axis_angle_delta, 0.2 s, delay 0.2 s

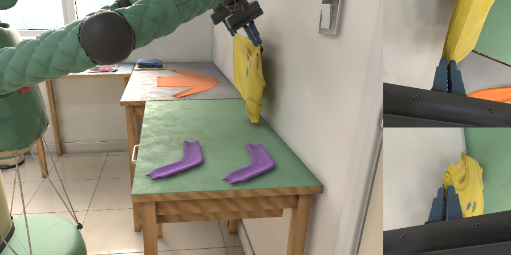R 976 -127 1101, 52 1 -85, -85 -1 -52, 5. L 973 261 1100, 52 0 -86, -86 -1 -52, 3. Base. Camera 670 -1247 1220, 7 93 -35, 100 -8 0

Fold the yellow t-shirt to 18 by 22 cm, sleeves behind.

right position: -4.2 -0.1 -2.7; rotation: 0.00 -0.97 -0.24 1.6; gripper: 0.2
left position: -4.1 -0.1 -2.6; rotation: -0.14 -0.99 0.05 1.5; gripper: 0.1
base: 0.0 0.0 0.0
